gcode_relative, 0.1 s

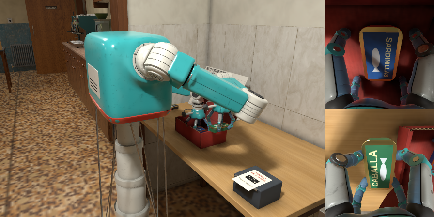R 400 -129 131, 1 1 -100, 69 73 1, 66, tips 0 -40 123, 38 0 123, 0 40 123, -39 0 123. L 418 85 20, -1 -1 -100, -73 69 0, 125, tips 0 69 123, 69 0 123, 0 -69 123, -69 0 123. Base. Camera -308 -997 607, 41 85 -34, 90 -43 -1

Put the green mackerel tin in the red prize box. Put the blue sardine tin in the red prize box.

T1 G91 G1 X-0.2 Y3.0 Z-0.6 A0.0 B0.0 C0.0 S51.6
T1 M100 (index) 0.0 -1.0 0.0
T2 G91 G1 X0.0 Y0.0 Z4.0 A0.0 B0.0 C0.0 S124.9
